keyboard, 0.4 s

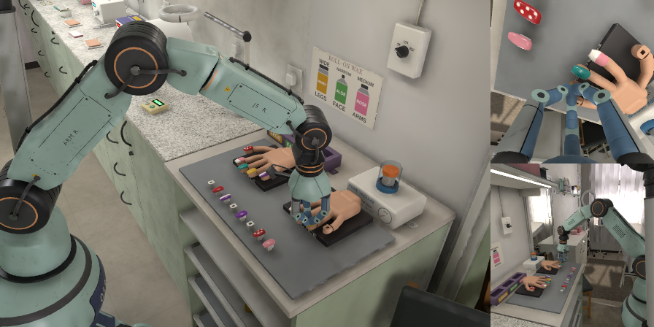R 146 663 717, 8 100 5, 83 -9 55, 0, tips 0 -8 147, 6 2 147, -6 2 146. Base. Camera 1619, 0 58 82, 100 1 0

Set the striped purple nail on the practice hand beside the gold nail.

> a58 r17 w32 i2 l3 z26 thumb 0 -29 8 index 30 17 11 middle -29 17 11
